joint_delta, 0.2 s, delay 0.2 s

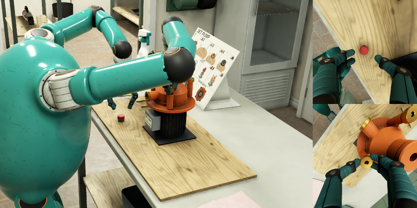R joints 111 67 -75 113 110 -82 24, 418 -116 236, 9 16 -98, 68 71 18, 20, tips 0 -18 145, 12 19 147, -12 19 147. L joints 100 59 -84 131 -87 78 68, 324 115 84, 0 1 -100, 90 -43 -1, 46, tips 0 32 145, 12 -31 147, -12 -31 147. Torso joints 473. Base. Camera -228 -1359 813, 39 82 -42, 91 -42 4

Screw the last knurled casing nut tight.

R531505456502512526999485t500507498i500493498m500491497 L499499499499500500500501t500500500i500499500m500500500
